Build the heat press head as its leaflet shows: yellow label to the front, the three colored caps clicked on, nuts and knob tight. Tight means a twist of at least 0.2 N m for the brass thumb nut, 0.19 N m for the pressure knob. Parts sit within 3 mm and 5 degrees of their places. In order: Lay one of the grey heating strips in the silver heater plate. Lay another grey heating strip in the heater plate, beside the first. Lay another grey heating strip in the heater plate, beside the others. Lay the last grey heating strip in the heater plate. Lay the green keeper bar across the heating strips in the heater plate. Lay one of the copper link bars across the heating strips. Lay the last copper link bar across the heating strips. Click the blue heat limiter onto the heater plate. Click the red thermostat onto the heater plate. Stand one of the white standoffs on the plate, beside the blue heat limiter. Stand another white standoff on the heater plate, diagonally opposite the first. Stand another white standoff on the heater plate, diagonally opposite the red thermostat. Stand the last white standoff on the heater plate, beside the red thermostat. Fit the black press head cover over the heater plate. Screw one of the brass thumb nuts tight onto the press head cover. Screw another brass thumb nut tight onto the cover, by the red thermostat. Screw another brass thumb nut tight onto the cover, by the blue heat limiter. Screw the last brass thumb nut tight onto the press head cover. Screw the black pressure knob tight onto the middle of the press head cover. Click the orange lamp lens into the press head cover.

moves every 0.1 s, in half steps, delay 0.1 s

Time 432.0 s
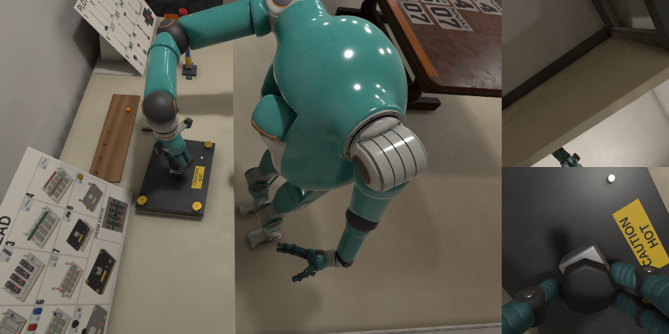C560 R464670345500600500578500438036t500473645i512526647m488526646e458620419 L561734286402484487520442421126t500575645i512426647m488426647e604672310

R502500501502566501500t500510497i500491498m500492498
R502500501500532500500t500511497i500490498m500491498
Rt500512497
hold
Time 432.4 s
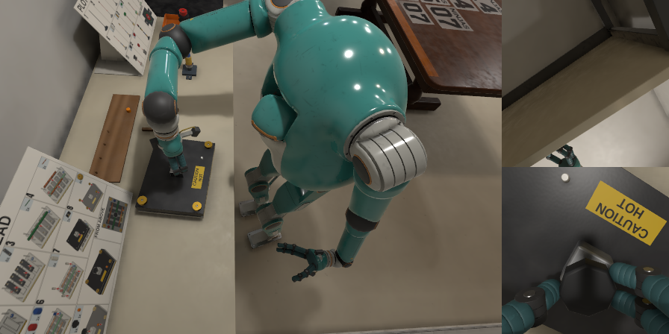C560 R464670345500600500547500412035t500474645i512526647m488526646e459623419 L561734286402484487520442421126t500575645i512426647m488426647e604672310

Rt500511497
R502500501500498500500t500505499i500495499m500495499
R502500501500496500500t500499500i500499500m500499500
R502500501500486500500t500498500i500501500m500502500
R502500501500470500500t500497500i500503500m500503500
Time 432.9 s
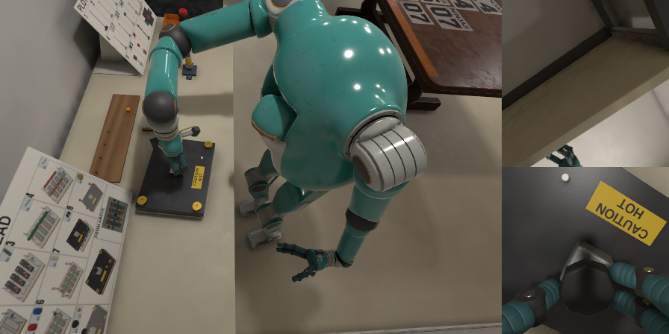C560 R464670345500600500549500413036t500473645i512526647m488526646e459623419 L561734286402484487520442421126t500575645i512426647m488426647e604672310

R499500502500444500500t500497500i500504500m500504500
R497500501500412500500t500497500i500505500m500504500
R498500499500392500500t500497500m500502500
R500500500500386500500m500502500
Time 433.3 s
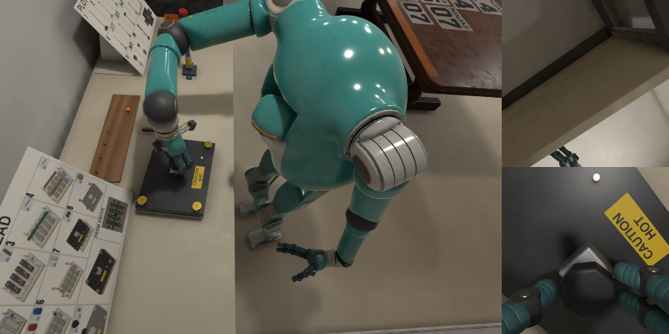C560 R464670345500600500586500449044t500469645i512531647m488531646e457619419 L561734287402484487520442421126t500575645i512426647m488426647e604672310

R498498499498384499500
R498500499500384500500t500499500
R498500499500384500500
R500500500501386498500
